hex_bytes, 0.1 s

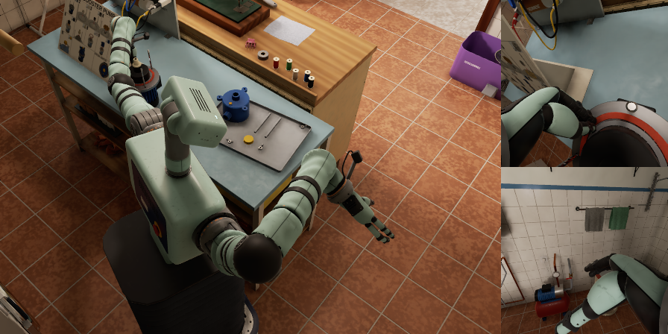R 316 958 598, 68 71 17, 26 -2 -96, 81, tips 13 -10 103, 18 89 104, 3 90 105. L -459 1285 1534, 17 91 -38, 36 -41 -83, 0, tips 12 -35 105, 20 -42 105, 5 -42 106. Base. Camera 1438, 1 79 62, 100 -1 0

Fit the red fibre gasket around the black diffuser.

8008008008008008000008008008008008008008008008007F87DA7FB7E47FE7E0FFF800800800800800800800800800800800800
